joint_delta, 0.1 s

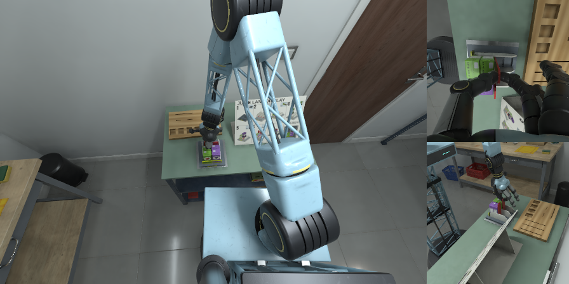R joints -20 48 5 125 40 1 -22, 524 241 151, 6 11 -99, 99 9 8, 0, tips 0 -9 172, 30 94 176, 0 10 176, -30 95 176. Torso joints 796. Base. Camera 3 202 1070, 49 0 -87, 1 -100 0

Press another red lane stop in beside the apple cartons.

R500519504491500495500500t500523488i500501500m500458475r500500500 T498 B500500500
